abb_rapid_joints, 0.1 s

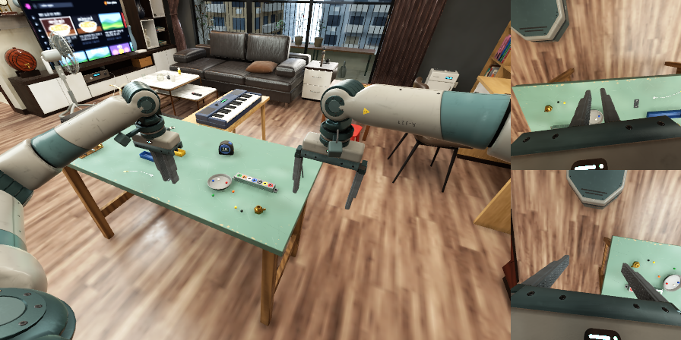R joints 101 4 -99 80 -77 84 -105, 617 82 1016, 0 0 -100, 0 100 0, 128. L joints 47 72 -33 106 79 -104 31, 525 528 983, 8 1 -100, -8 100 0, 22. Torso joints 710. Camera 133 41 1448, 71 35 -61, 44 -90 0
T_ROB_R: MoveAbsJ [101.4,3.8,-98.9,79.9,-77.5,84.1,-105.4], vmax, fine, tool0;
T_ROB_R: g_MoveTo 128.0;
T_ROB_L: MoveAbsJ [47.4,71.8,-33.1,106.5,79.5,-104.3,30.9], vmax, fine, tool0;
T_ROB_L: g_MoveTo 22.4;
Set_torso [709.5];

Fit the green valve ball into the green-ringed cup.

T_ROB_L: MoveAbsJ [47.4,65.6,-35.8,101.8,71.8,-100.2,31.7], vmax, fine, tool0;
